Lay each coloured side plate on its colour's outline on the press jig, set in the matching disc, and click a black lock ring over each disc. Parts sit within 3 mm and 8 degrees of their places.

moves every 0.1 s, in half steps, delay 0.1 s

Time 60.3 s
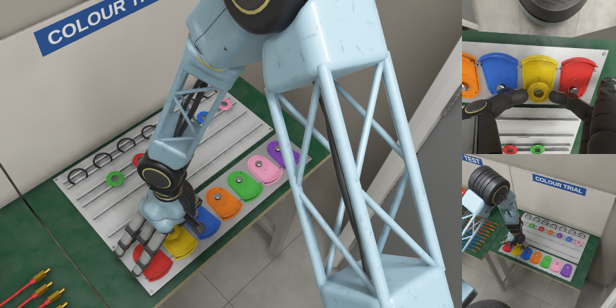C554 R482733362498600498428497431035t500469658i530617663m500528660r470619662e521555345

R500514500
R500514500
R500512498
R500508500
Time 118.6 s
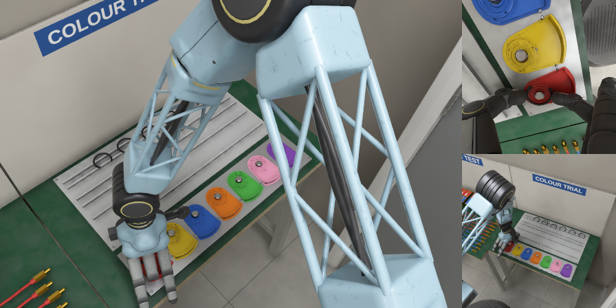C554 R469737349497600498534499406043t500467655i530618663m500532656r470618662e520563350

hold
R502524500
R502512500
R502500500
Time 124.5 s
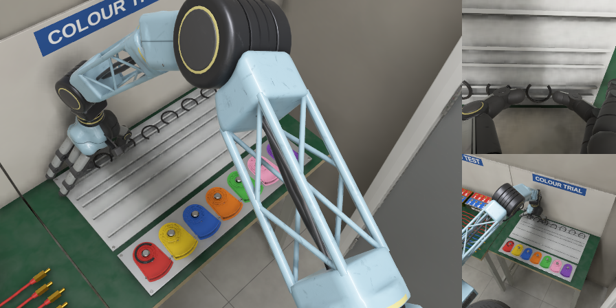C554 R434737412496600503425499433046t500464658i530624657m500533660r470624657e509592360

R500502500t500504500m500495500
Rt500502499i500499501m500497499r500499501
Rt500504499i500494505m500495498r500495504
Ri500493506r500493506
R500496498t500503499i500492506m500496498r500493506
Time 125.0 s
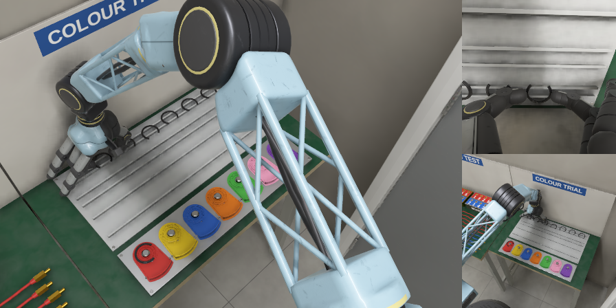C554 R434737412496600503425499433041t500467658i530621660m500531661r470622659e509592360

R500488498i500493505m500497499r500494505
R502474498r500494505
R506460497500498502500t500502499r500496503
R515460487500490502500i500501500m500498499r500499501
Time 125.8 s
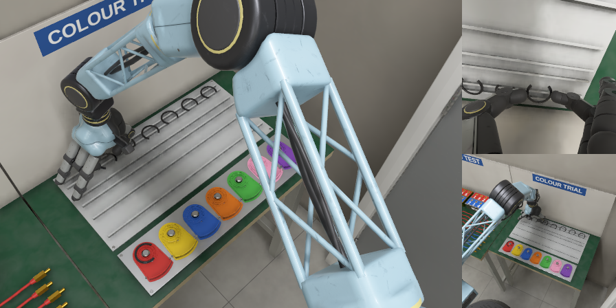C554 R440729405495600503437499422041t500467658i530615665m500531661r470616665e514582358

R558500441498462500500
R558498443498462498500
R558500443498460498500
R556500441500460498500i500501499r500506495
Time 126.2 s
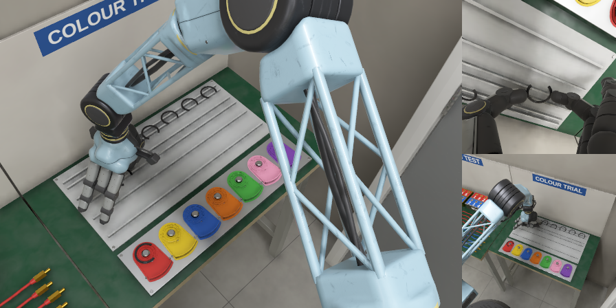C554 R452729394495600501460499408041t500467658i530617663m500531661r470615665e523574358

R556500441500460500500
R556498443498462500500
R558500443498462498500
R556500443498460498500
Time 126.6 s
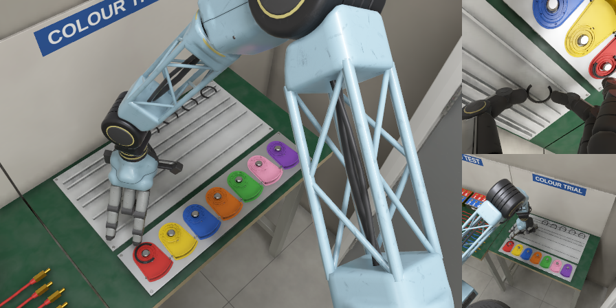C554 R463729382495600500487499401041t500467658i530618662m500531661r470617663e530568356

R556500439500460498500
R556502441500462498500e535480495
R556504443498462498500e534484497
R549510448498466500500
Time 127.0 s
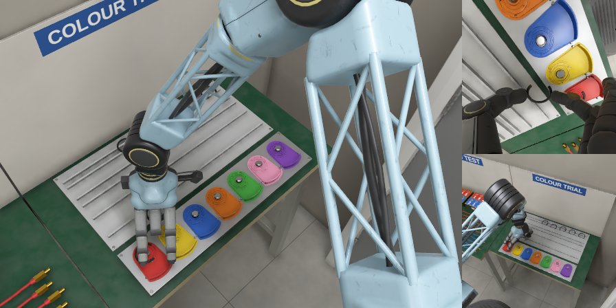C554 R474729370496600499515500401041t500467658i530618662m500531661r470618663e536563354

R540516460498472500500
R527518470498480498500
R513514485500490498500
R505508494
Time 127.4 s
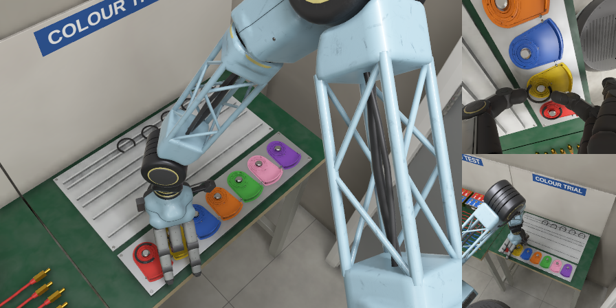C554 R482732362497600498533499406041t500467658i530618662m500531661r470618663e539561354

R500502498500500500500
hold
R502500502
hold
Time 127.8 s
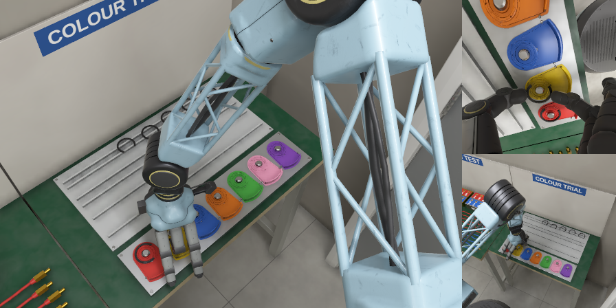C554 R482733362497600498533499406041t500467658i530618662m500531661r470618663e538562354

hold
R500504500
R500508498
R500512498
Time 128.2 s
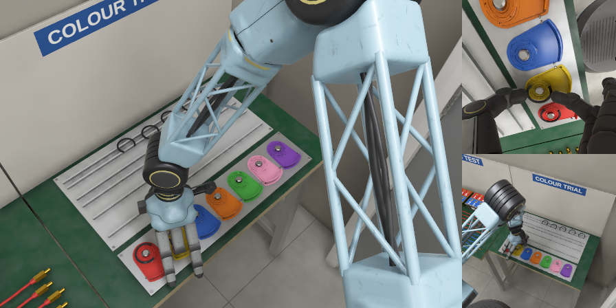C554 R482733362497600498533499406041t500467658i530618662m500531661r470618663e538562354

R500514500
R500516500
R500518500
R500520498
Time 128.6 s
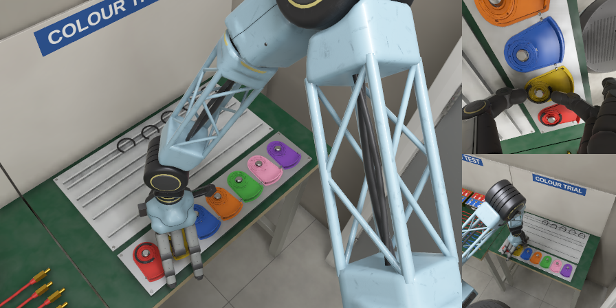C554 R482736362497600498533499406041t500467658i530618662m500531659r470618663e536563355

R500526498
R500530498
R500534500
R500534500
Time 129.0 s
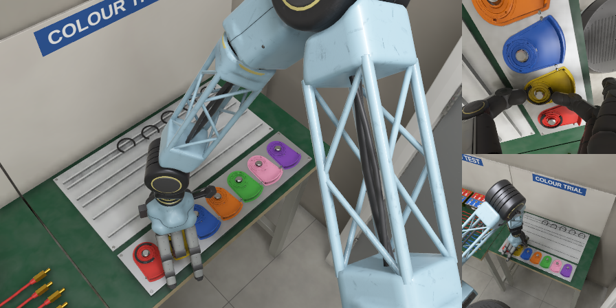C554 R482737362497600498533499406042t500467655i530618662m500532657r470618663e535564355

R500536498
hold
R500534498
hold
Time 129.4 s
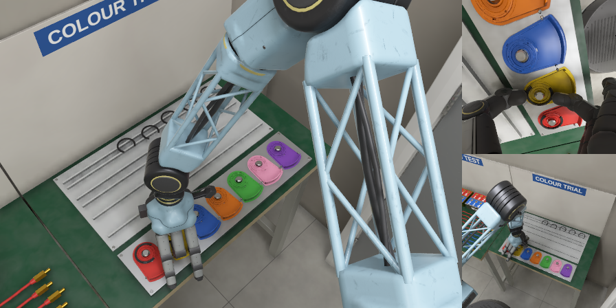C554 R482737362497600498533499406043t500467654i530618662m500533655r470618663e536565356

hold
R500524498
R500512498
R500500498
R500492498
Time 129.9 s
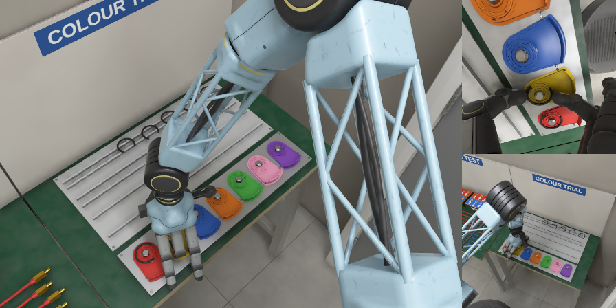C554 R482737362497600498533499406042t500467655i530618662m500532656r470618663e536565356

R500490500
R498490500
hold
R500496500
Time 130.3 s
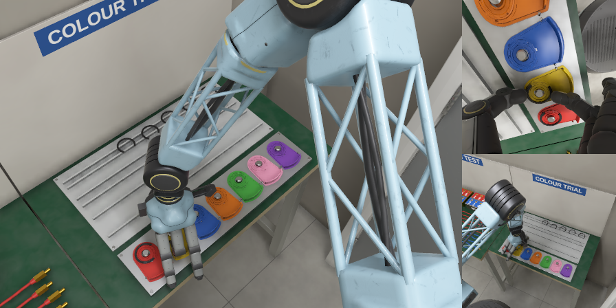C554 R482735362497600498533499406041t500467658i530618662m500531660r470618663e537563355

hold
hold
hold
R500506500
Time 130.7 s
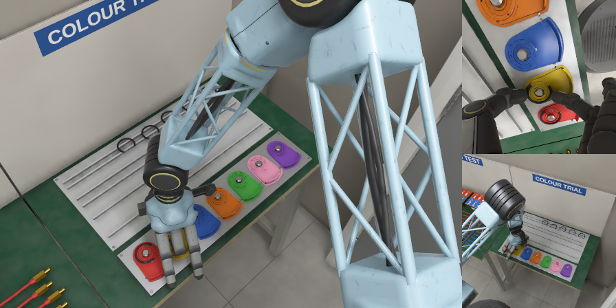C554 R482735362497600498533499406041t500467658i530618662m500532660r470618663e537563354

R500508500t500501500m500498499r500503498
Rm500499500r500501499
Rt500499500m500501500r500499500
Rr500499501
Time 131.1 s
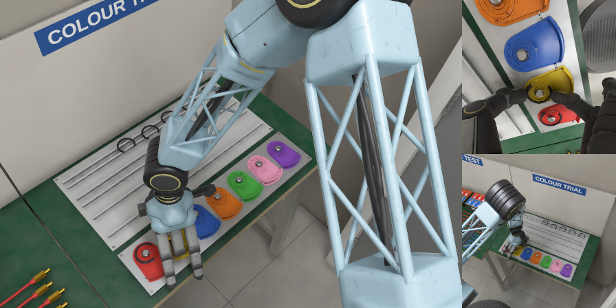C554 R482736362497600498533499406041t500467658i530618662m500531660r470619662e536563355

Rt500499500m500502500r500498502
Rt500497500i500502499m500503500r500501500
Rt500497500i500504497r500504497
Ri500504496r500506495
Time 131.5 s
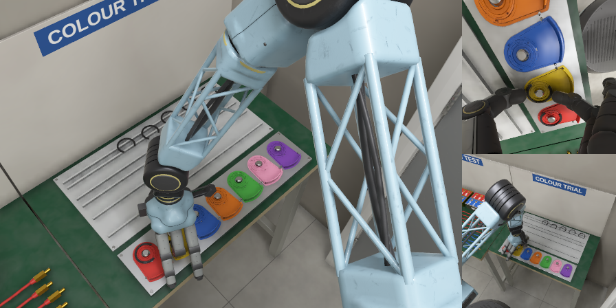C554 R482736362497600498533499406045t500465658i530620661m500534660r470617663e536563355

Ri500504497
Rr500504497
R500498500r500502498
R500492500
R500484500r500502498
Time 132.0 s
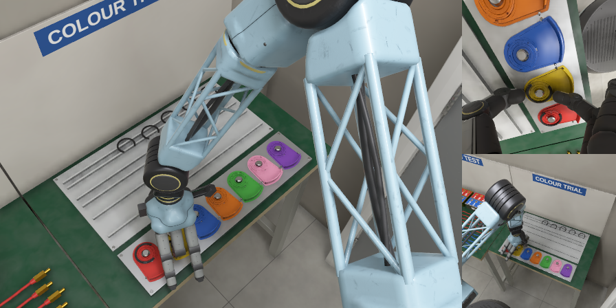C554 R482736362497600498533499406048t500464658i530624657m500535660r470623659e536563355

R498472504500502500500r500503497
R495466512500506500500i500500499
R485474529500514500500
R476488544500524500500i500501499
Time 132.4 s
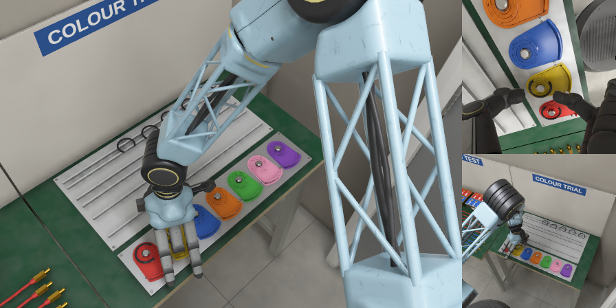C554 R481731363497600498532499405048t500464658i530624658m500535660r470622659e539560353

R466498561500532502500r500504496
R463500569500538502500
R461500573500540502500
R459502572500540500500
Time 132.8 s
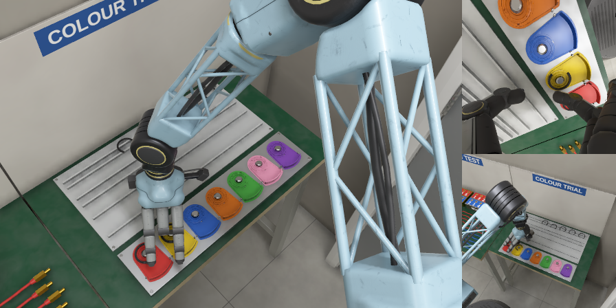C554 R476729374496600499511499401048t500464658i530625656m500535660r470622659e539563355

R459500574500538500500
R461500575500538500500
R461500575502540502500
R459500572502540502500
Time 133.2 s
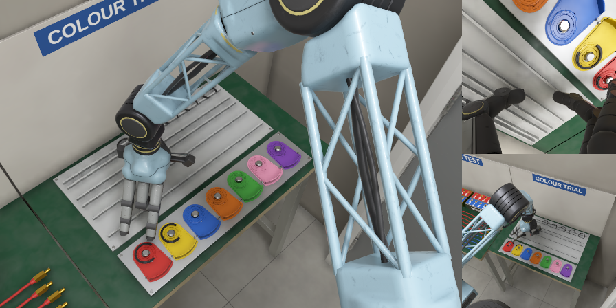C554 R467729389496600499484498401048t500464658i530625657m500535660r470622659e536570358

R459500572502540500500
R459500572502538500500e475536512
R461500573502538502500e475536512
R461500573502538502500e471538511
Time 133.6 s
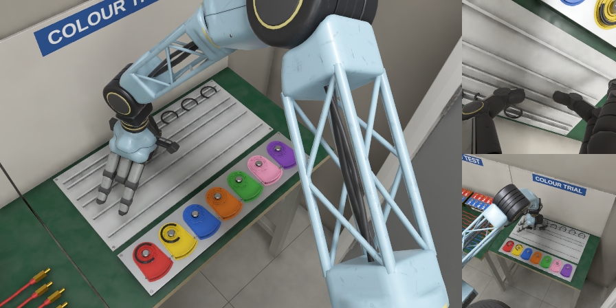C554 R459729404496600500457498410048t500464658i530625657m500535660r470622659e530576361

R459502572502540502500
R461510569500538500500
R468518559500532500500
R476524546502524500500
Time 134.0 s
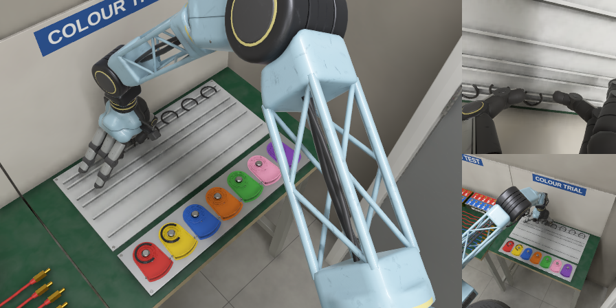C554 R451730418495600501434498425048t500464658i530625657m500535660r470622659e524585363

R485520527502514500500
R495514512502506500500
hold
hold
